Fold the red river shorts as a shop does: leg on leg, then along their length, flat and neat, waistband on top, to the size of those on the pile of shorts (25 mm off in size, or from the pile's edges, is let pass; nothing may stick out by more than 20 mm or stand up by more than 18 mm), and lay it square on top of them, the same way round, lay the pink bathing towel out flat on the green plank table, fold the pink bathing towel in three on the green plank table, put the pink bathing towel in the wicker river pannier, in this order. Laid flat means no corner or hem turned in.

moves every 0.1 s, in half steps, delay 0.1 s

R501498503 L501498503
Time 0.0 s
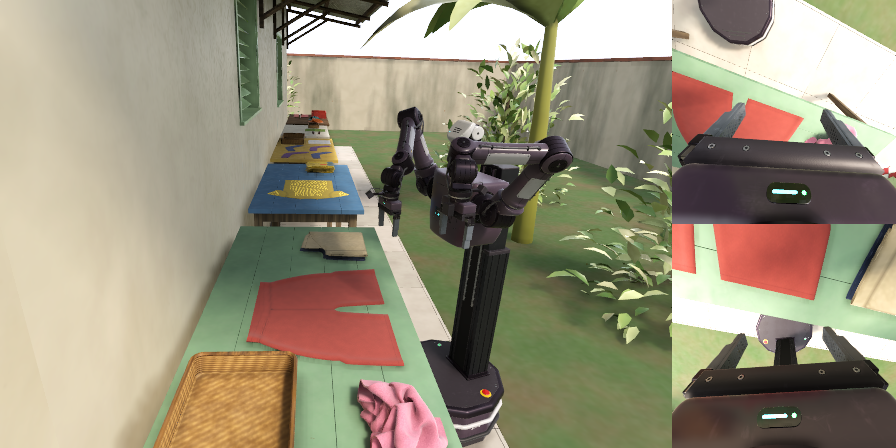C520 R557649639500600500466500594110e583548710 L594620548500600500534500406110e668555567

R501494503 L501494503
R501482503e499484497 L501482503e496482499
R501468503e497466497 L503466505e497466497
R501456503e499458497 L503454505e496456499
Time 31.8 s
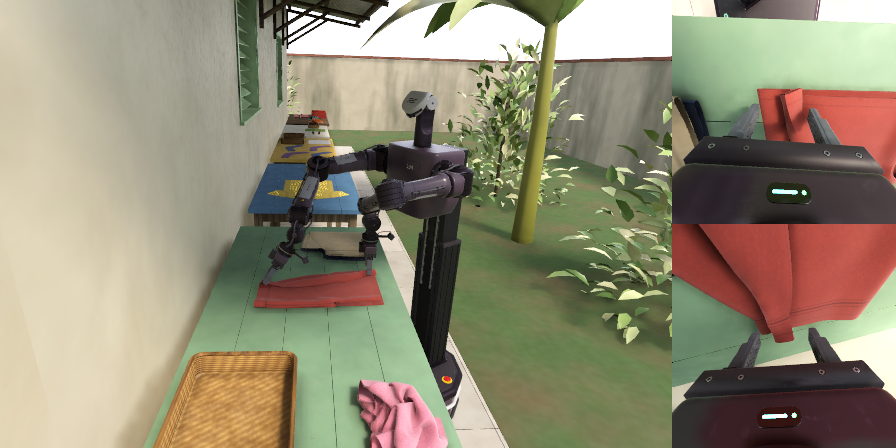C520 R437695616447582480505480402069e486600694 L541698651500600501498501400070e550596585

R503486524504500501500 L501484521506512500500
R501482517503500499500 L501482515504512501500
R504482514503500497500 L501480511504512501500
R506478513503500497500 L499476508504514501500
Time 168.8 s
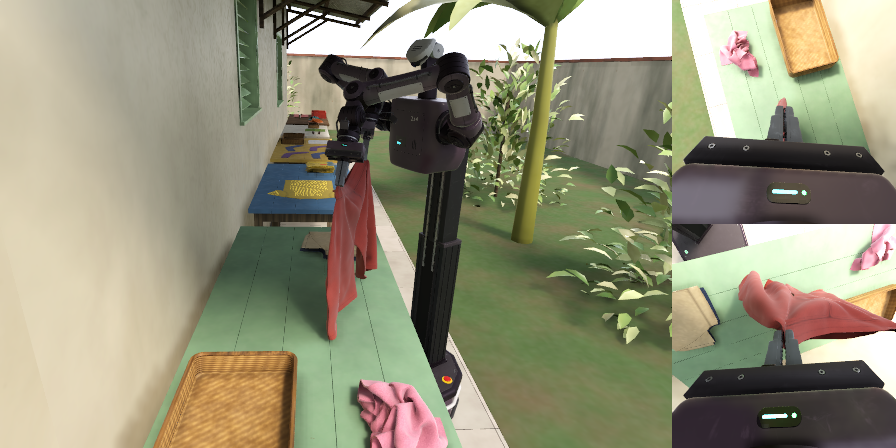C520 R528576625490596474489473404004e499499707 L505579549484585449405500530002e585499571

R503506503499520491500 L498494499493502502500
R503504503499514496500 L497496501
hold
R503498503500502500500
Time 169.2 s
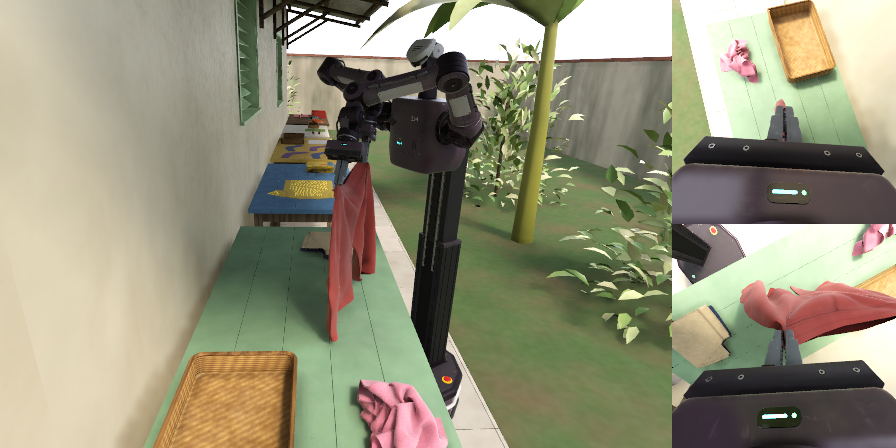C520 R528578625492597475471474408004e498501706 L504578548482582446405500531002e585499571

hold
hold
hold
hold
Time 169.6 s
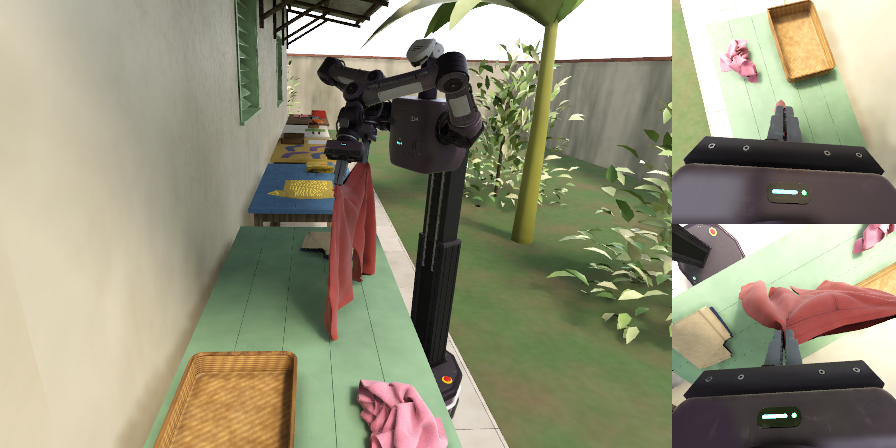C520 R528578625492597475470474408004e498501705 L504578548482582446405500531002e585499571

R501500504
hold
hold
hold
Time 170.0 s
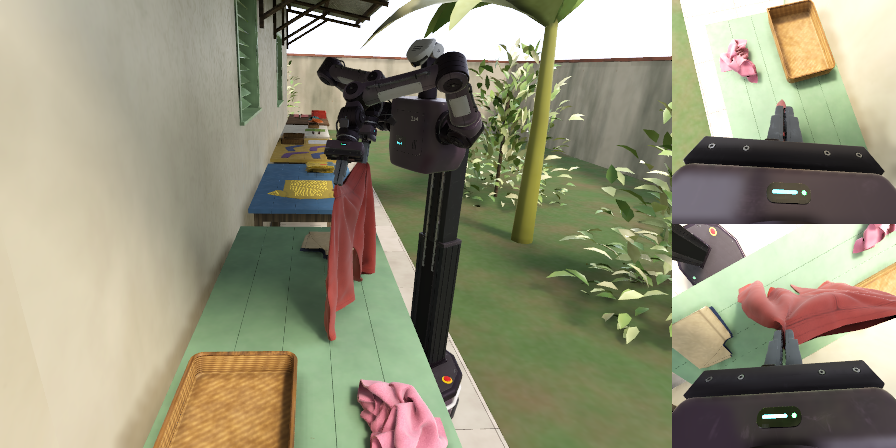C520 R528578625492597475471474408004e498501706 L504578548482582446405500531002e585499571

hold
hold
hold
hold
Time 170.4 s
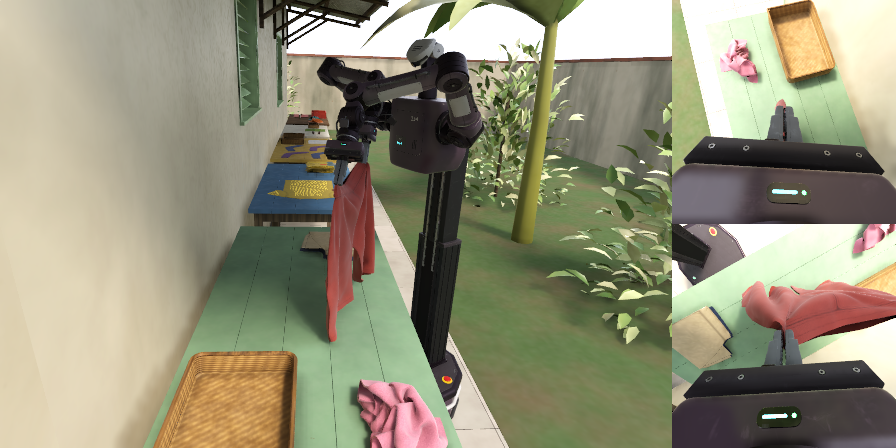C520 R528578625492597475471474408004e498501706 L504578548482582446405500531002e585499571

hold
hold
hold
hold
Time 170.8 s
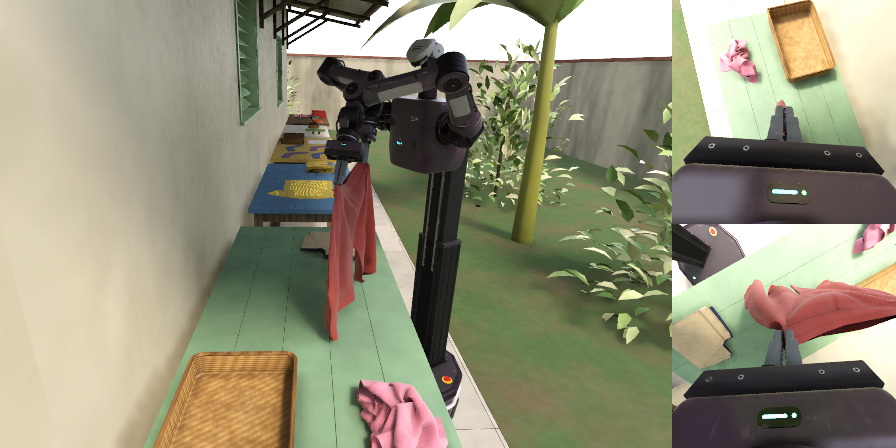C520 R528578625492597475471474408004e498501706 L504578548482582446405500531002e585499571

hold
hold
hold
hold
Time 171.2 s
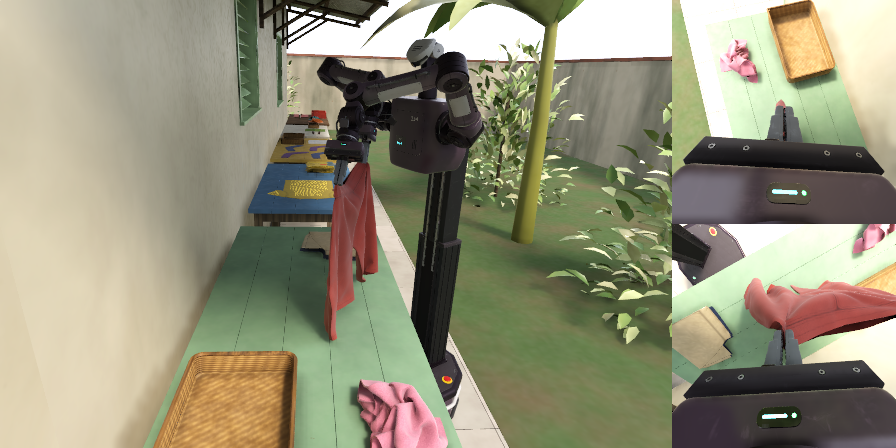C520 R528578625492597475471474408004e498501706 L504578548482582446405500531002e585499571

hold
hold
hold
hold
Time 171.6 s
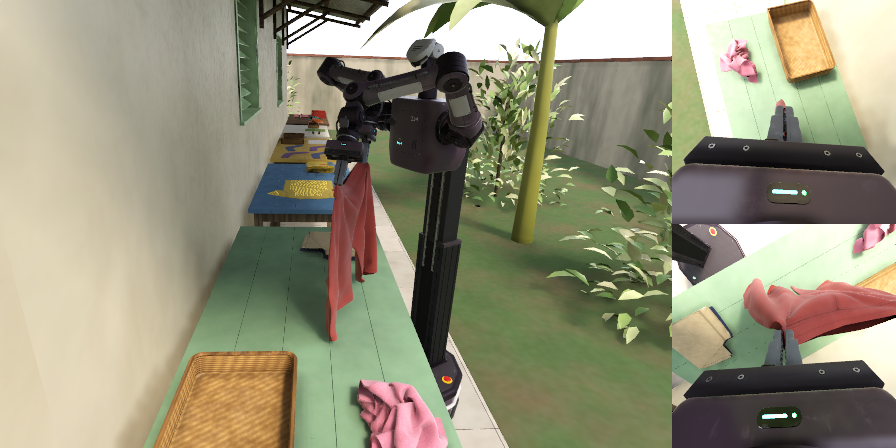C520 R528578625492597475471474408004e498501706 L504578548482582446405500531002e585499571

hold
hold
hold
hold
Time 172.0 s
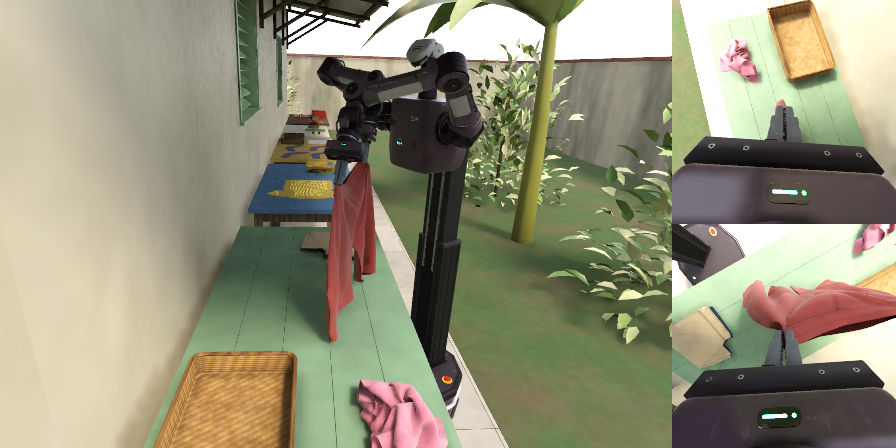C520 R528578625492597475471474408004e498501706 L504578548482582446405500531002e585499571

hold
hold
hold
hold
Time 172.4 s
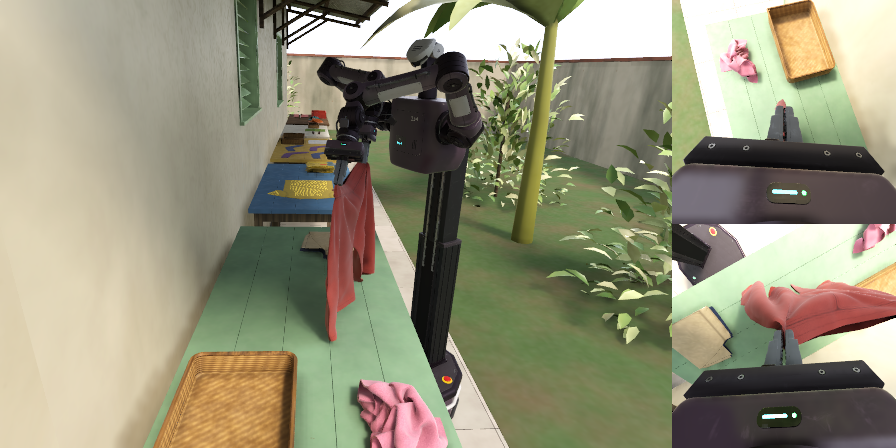C520 R528578625492597475471474408004e498501706 L504578548482582446405500531002e585499571

hold
hold
hold
hold
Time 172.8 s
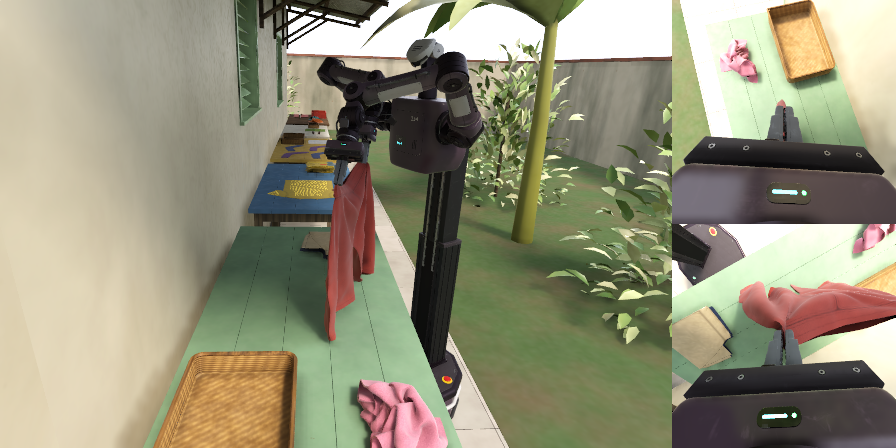C520 R528578625492597475471474408004e498501706 L504578548482582446405500531002e585499571

hold
hold
hold
hold
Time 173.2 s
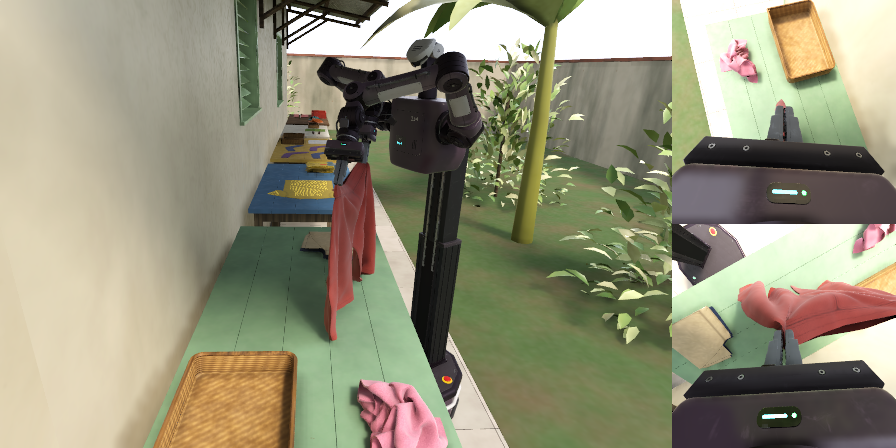C520 R528578625492597475471474408004e498501706 L504578548482582446405500531002e585499571

hold
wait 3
B500502499
B499505496
B499509492
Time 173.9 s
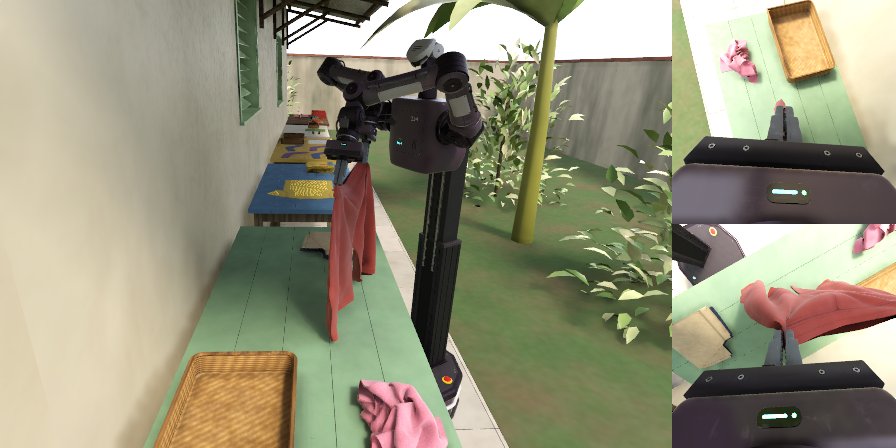C520 R528578625492597475470474408004e498501705 L503578548482582446405500531002e585499571

B499513489
B498518486
L505498497 B498522483
B498526479
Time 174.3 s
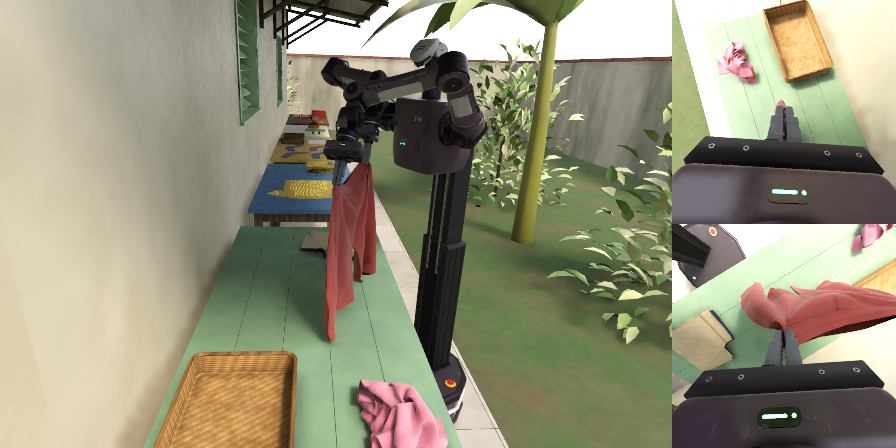C520 R530578623491597476467474409004e502501704 L502578547480582446406500535002e585499567

B497529476
B497533474
B497536471
B497540468
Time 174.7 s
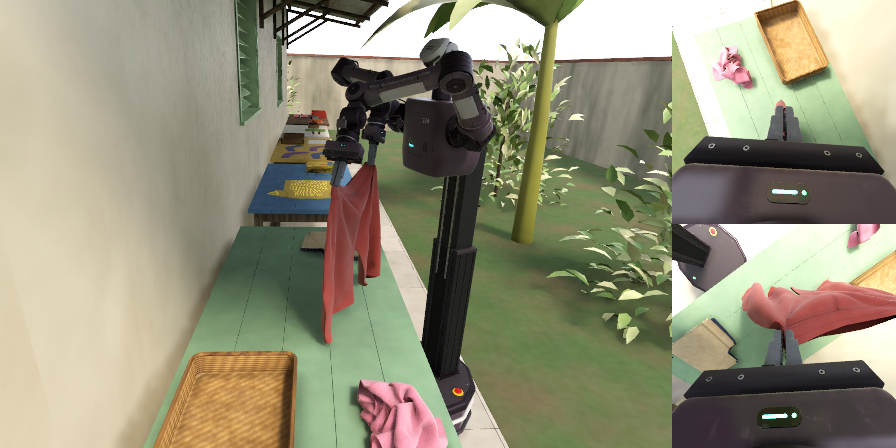C520 R534578617489597476460474412004e512501701 L501578544476582448409500542002e584499558

B497543465
B497546463
B496548461
B496551459
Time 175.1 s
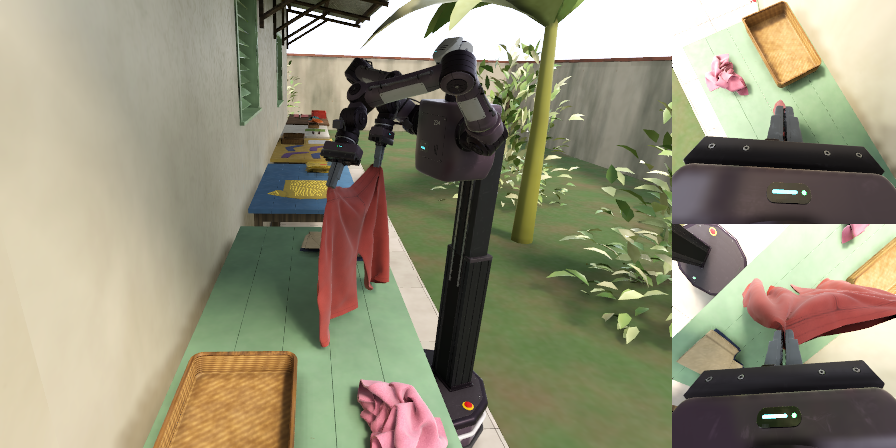C520 R539578609486597478450474417004e526501695 L498578539470582451414500552002e582499545

B496554457
B496556455
B496557454
B496559453
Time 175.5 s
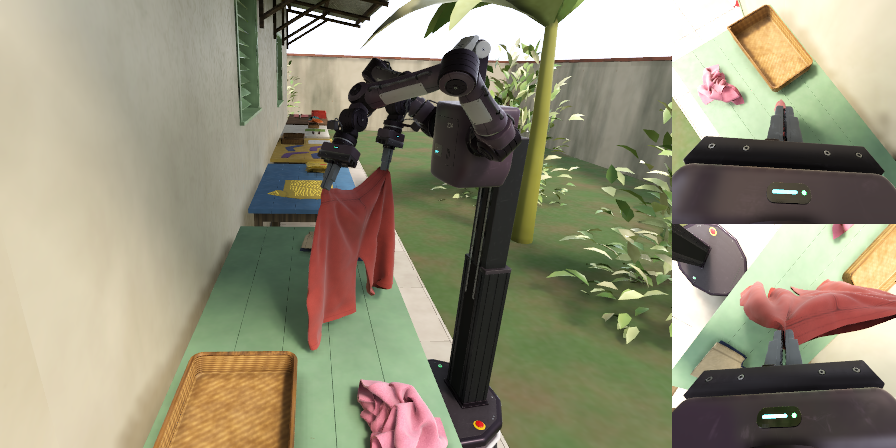C520 R544578597483597480440474425004e542501685 L494578535464582455422500563002e578499529

B496560452
B496561450
B496562450
B496563450
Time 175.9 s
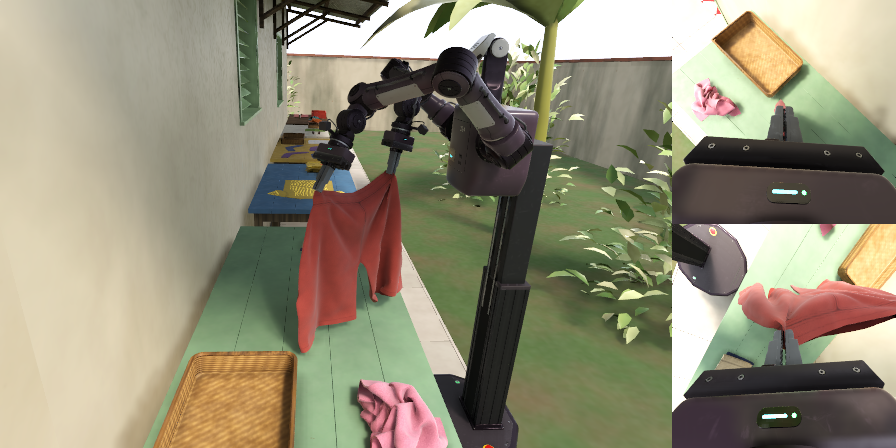C520 R548578584481597483429474435004e559501671 L488578530458582462433500574002e571499512

B496563450
B496563449
B496562449
B496562450
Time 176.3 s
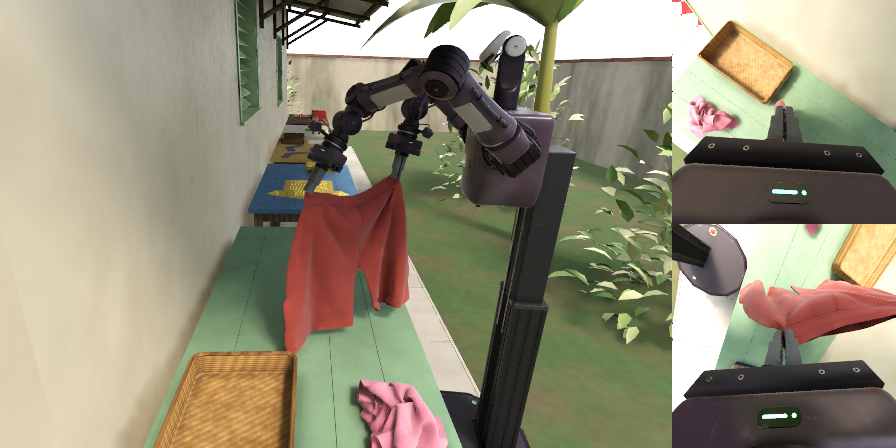C520 R549578570478597486419474447004e574501655 L482578526452582469445500584002e561499495

B496561452
B496560452
B497558453
B497556454
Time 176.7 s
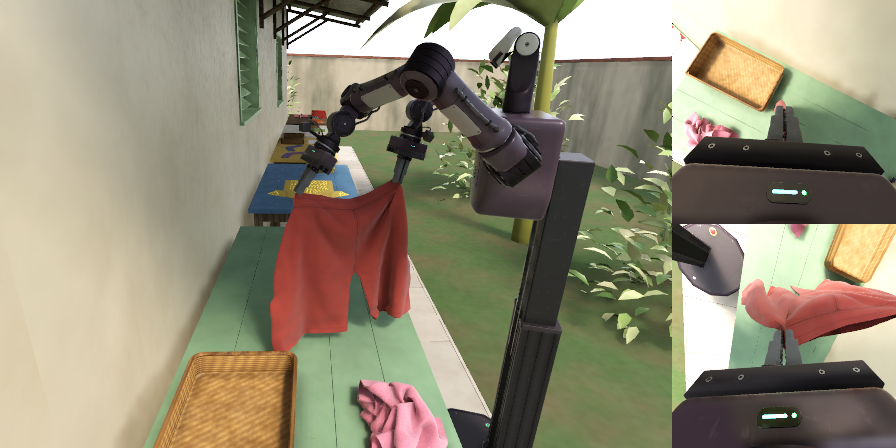C520 R548578557476597490412474460004e586501636 L475578523448582476459500591002e548499481

B496554456
B496552458
B496550460
B496548462
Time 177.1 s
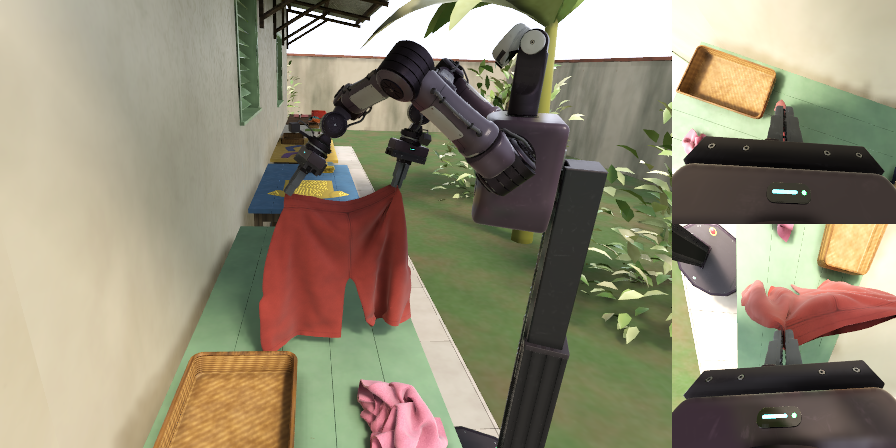C520 R546578545475597493408474472004e594501618 L469578522445582484471500596002e535499470

B497545464
B497541467
B497538470
B497535472
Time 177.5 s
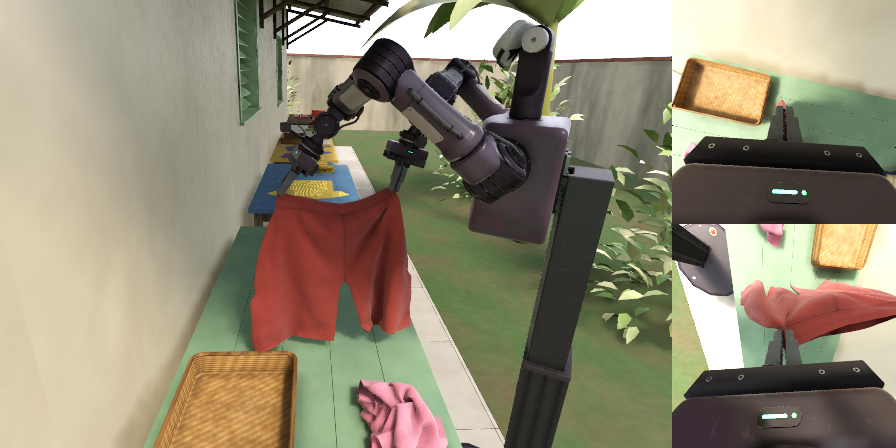C520 R542578535475597496405474482004e599501603 L463578521444582490482500598002e523499462

B497531474
B497527478
B498523481
B498520484
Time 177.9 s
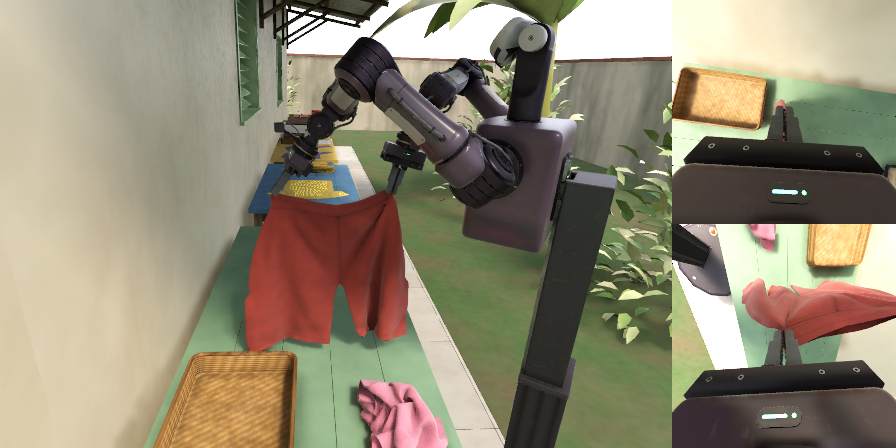C520 R540578529474597498404474489004e601501592 L460578521443582494490500599002e515499457

B499516487
B499511491
B499507494
hold
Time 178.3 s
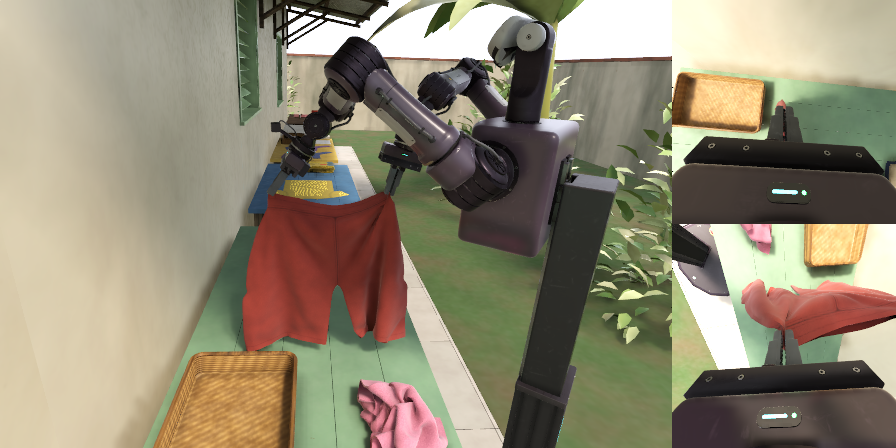C520 R538578527474597499404474493004e602501586 L458578521443582496493500600002e510499455

hold
hold
hold
hold
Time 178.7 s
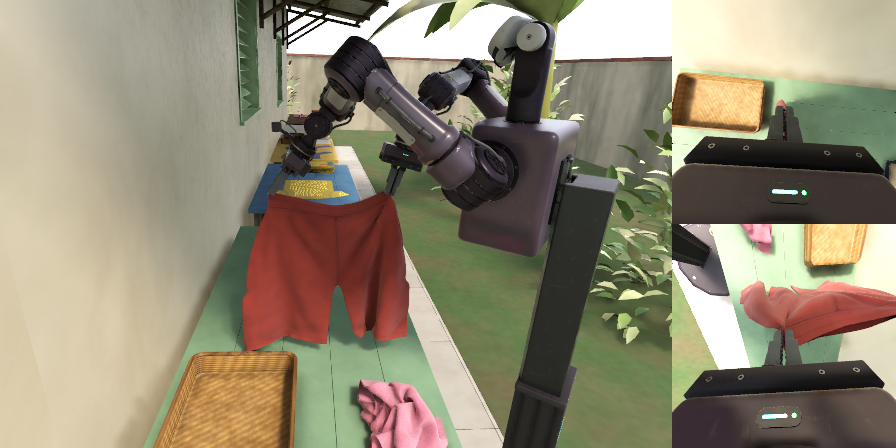C520 R539578527474597499404474493004e602501585 L458578521443582496493500600002e510498455

hold
hold
hold
hold
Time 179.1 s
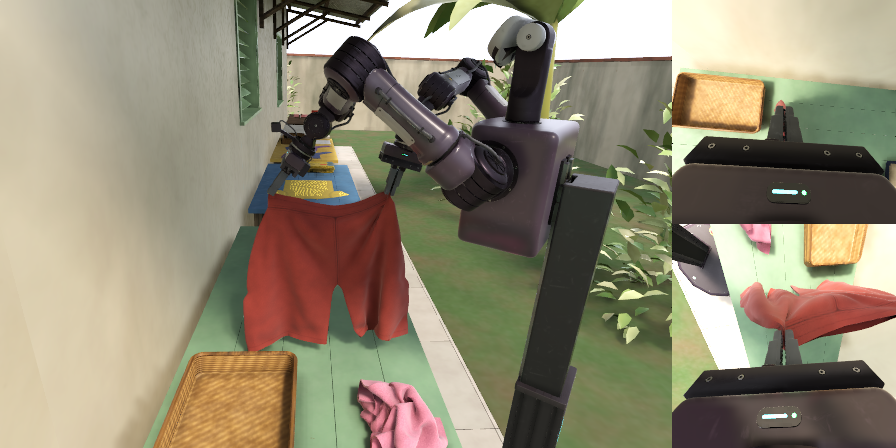C520 R538578527474597499404474493004e602501585 L458578521443582496493500600002e510499455

hold
hold
hold
hold
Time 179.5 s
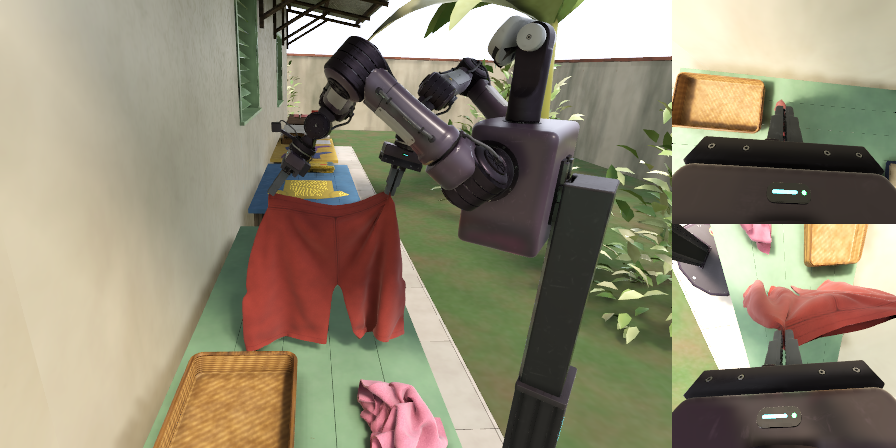C520 R539578527474597499404474493004e602501585 L458578521443582496493500600002e510498455

hold
hold
hold
hold
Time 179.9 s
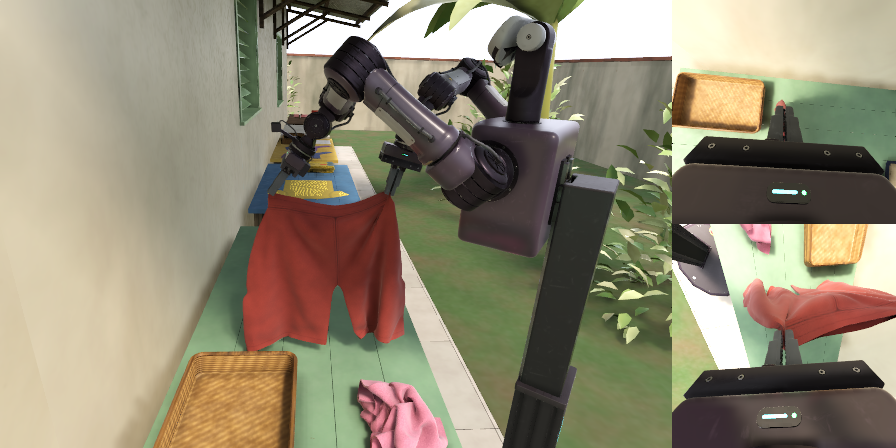C520 R538578527474597499404474493004e602501585 L458578521443582496493500600002e510499455

hold
hold
hold
hold
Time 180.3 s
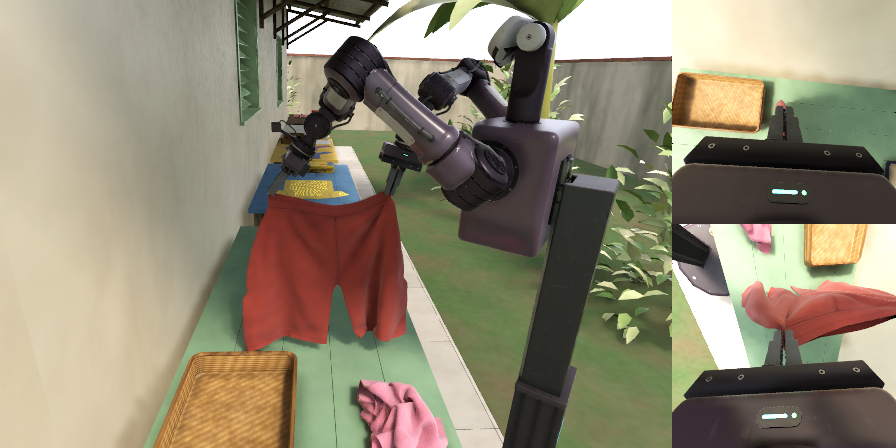C520 R539578527474597499404474493004e602501585 L458578521443582496493500600002e510498455

hold
hold
hold
hold
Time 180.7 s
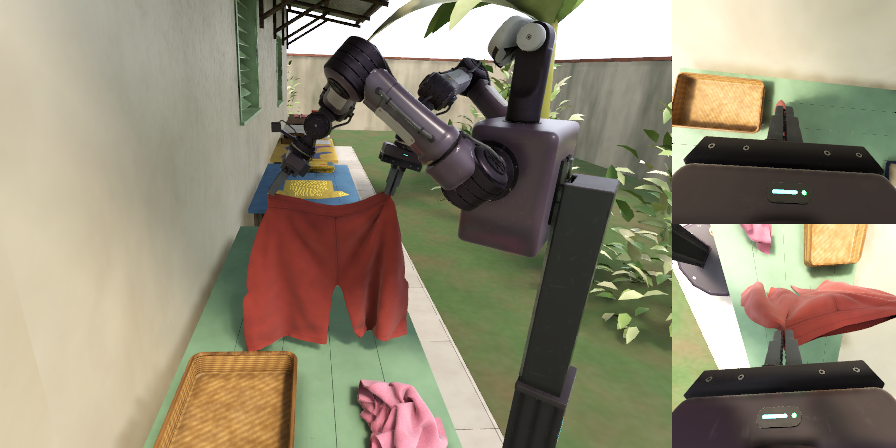C520 R539578527474597499404474493004e602501585 L458578521443582496493500600002e510498455

hold
hold
hold
hold
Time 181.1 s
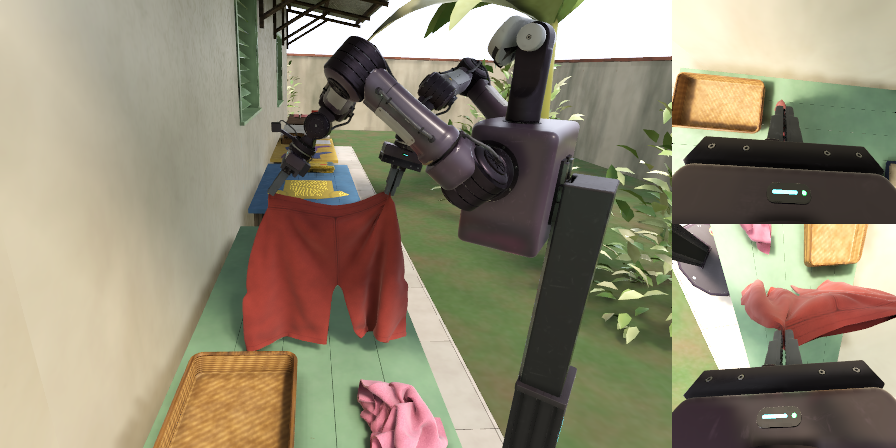C520 R539578527474597499404474493004e602501585 L458578521443582496493500600002e510498455

hold
hold
hold
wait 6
R510502501 L502502501
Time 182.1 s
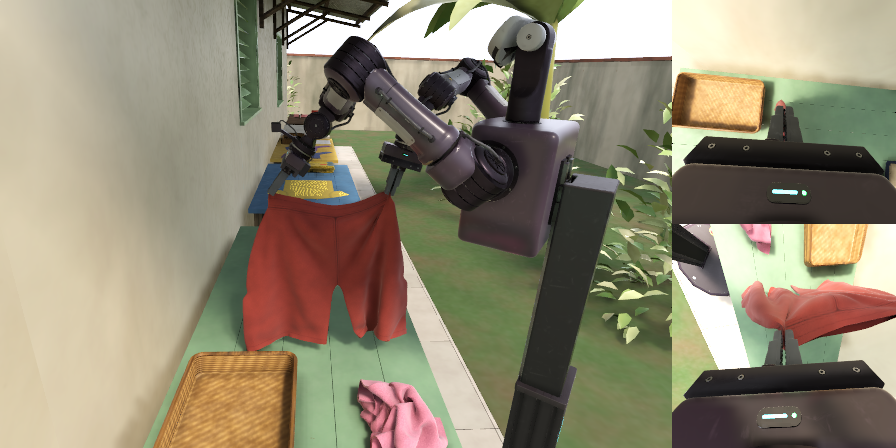C520 R539578527474597499404474493004e602501585 L458578521443582496493500600002e510499455

R516508503501500498500e510494501 L501508504
R521514507499502496500e513488498 L499516510
R524520510500502494500e510498503 L498522512
R517526514499500496500e503510509 L499526516
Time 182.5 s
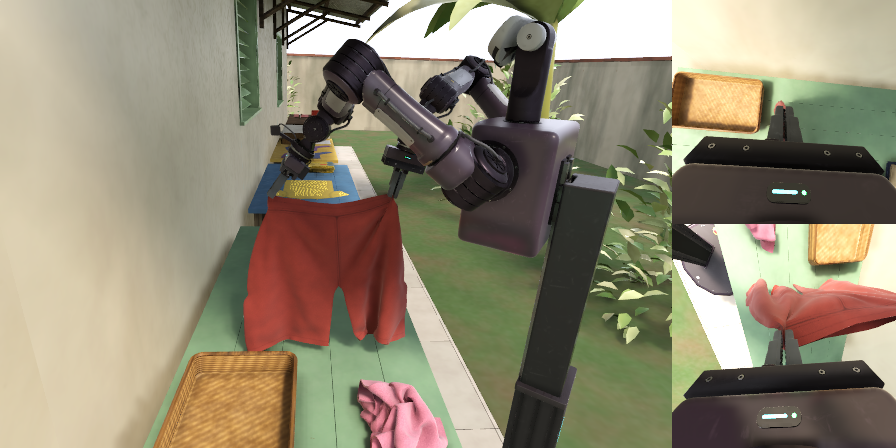C520 R542581528476597499403476494004e604500585 L457581523443582496493500600002e509500456

R507530517 L499530521500502500500
R503532522 L501532523
R505532525 L500532525501500498500
R504532527501500498500 L500532525
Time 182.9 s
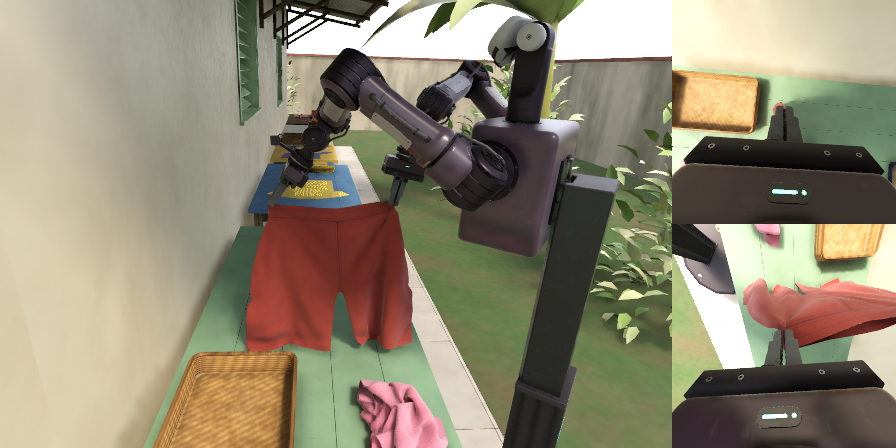C520 R543588532478598498403478494004e605503588 L457589528443582497494500600002e508503462

R503532528 L502532526
R503534528 L502532526500500500500
R503534528 L502534526
R501534528 L500534525501500498500
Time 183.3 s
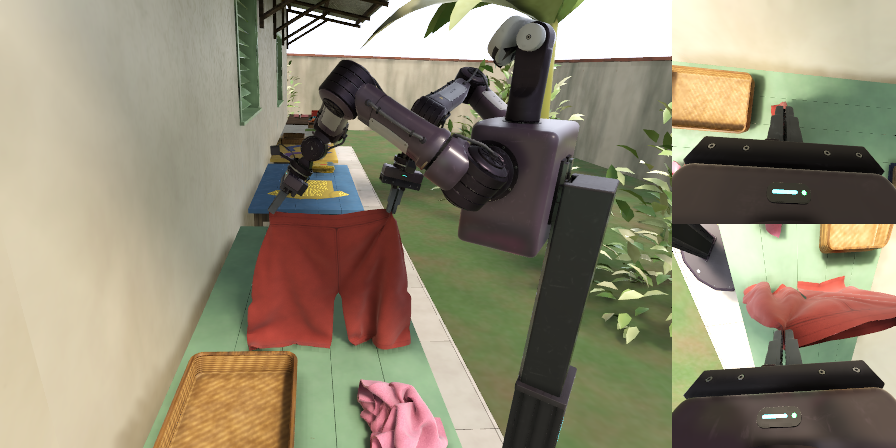C520 R542596539479598499403479494004e605507592 L456596534444583496494500600002e507508469

R502534526e503518511 L500534525
R503534524501502498500e501516511 L501534523
R501534521e499520510 L499534521500500500500
R501536521 L499534521501500498500
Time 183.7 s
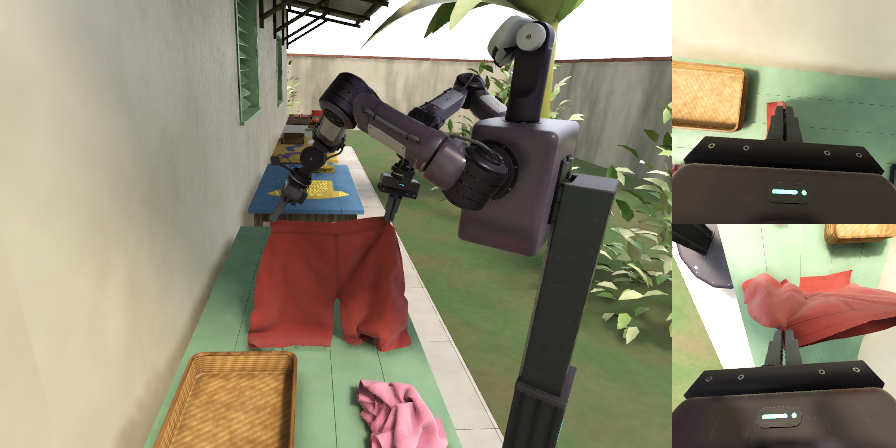C520 R542605545479598499402479494004e606512595 L456605540445584496494500600002e507514476

R501536521501500498500 L499534521
R501534521e498532514 L501534521501502498500e496544524
R502536520e499532515 L500536519e491552520
R503536518e499524510 L499538516e495552522
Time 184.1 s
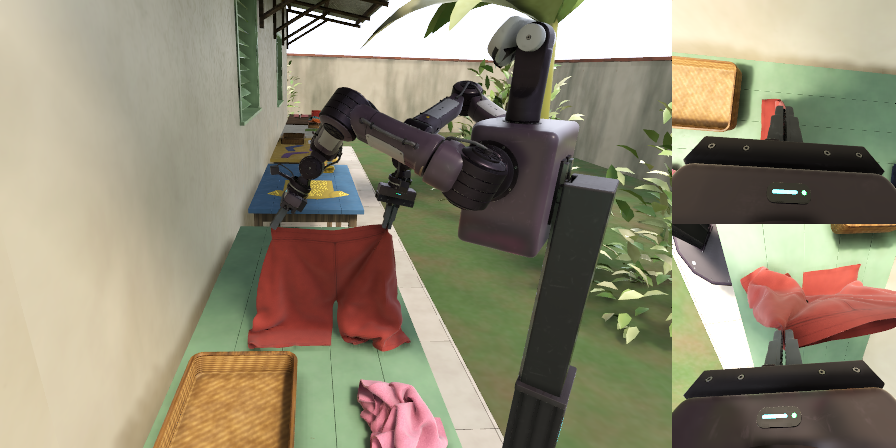C520 R542613551480598499402480494004e606517597 L456613545447585497494500600002e507521481

R503536518501500498500 L501536517501500498500
R502536520 L501536517
R502536520499500497500 L500536519e508548526
R501536517 L501536517501500498500e507552523
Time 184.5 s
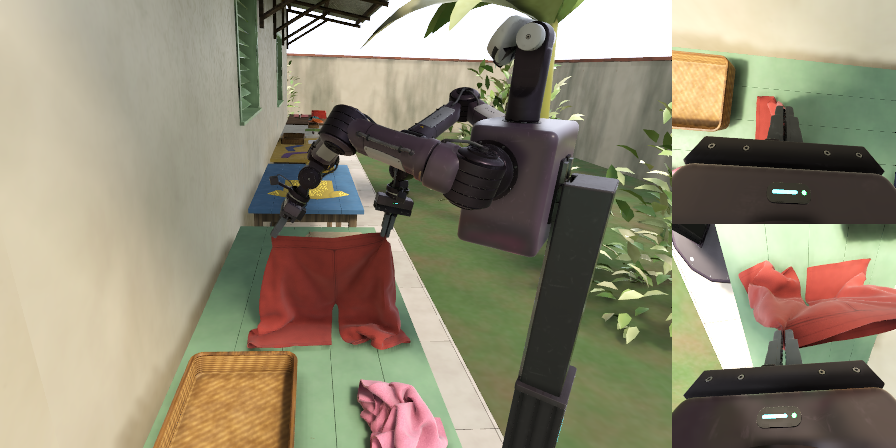C520 R542622555481598499402481494004e606522600 L455622550448586497494501600002e507530486

R501538517 L501536515
R499534515 L501534515
R502532513501500498500 L500532513e514546521
R501522509 L502524507501500498500e511540516
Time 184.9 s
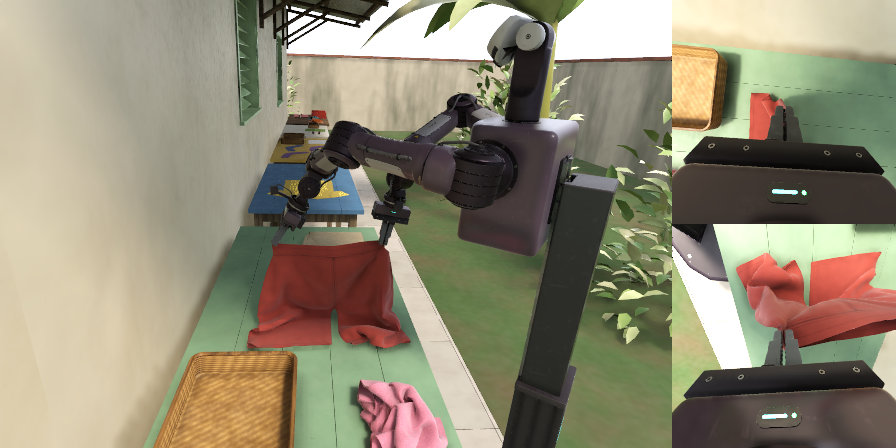C520 R541630559482598498402482494004e606527601 L455630555449586497494501600002e509539491

R503514505 L501516503e510526514
hold
hold
R501498496
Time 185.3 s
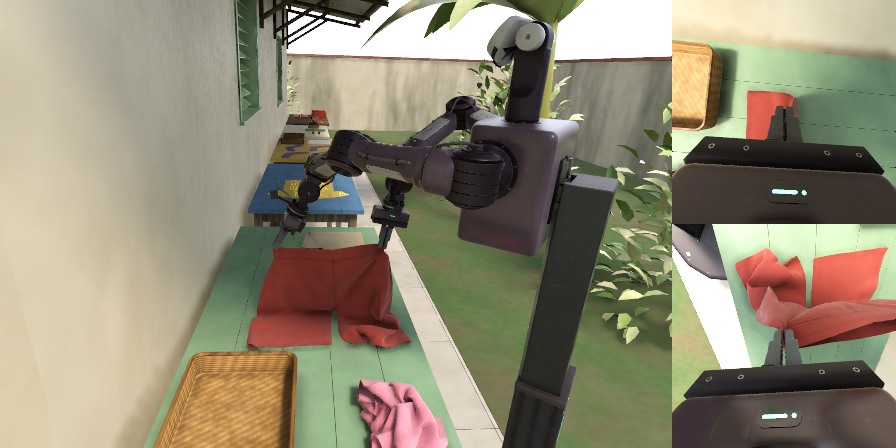C520 R541633561482598498402482494004e606529601 L455633556450587497494500600002e510544492

hold
hold
hold
hold
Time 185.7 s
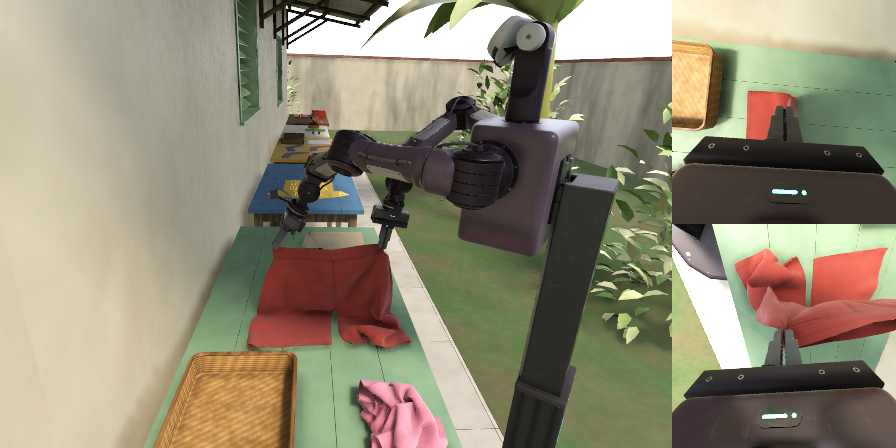C520 R541633561482598498402482494004e605529601 L455633556450587497494500600002e510544492

R503498497
hold
hold
hold
hold
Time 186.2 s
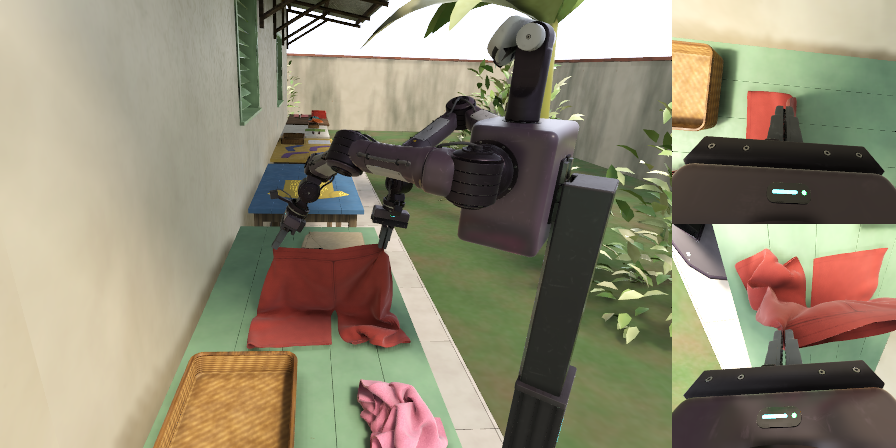C520 R541633561482598498402482494004e606529601 L455633556450587497494500600002e510544492

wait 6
B501499500
B506493500
B514484500
B522474500
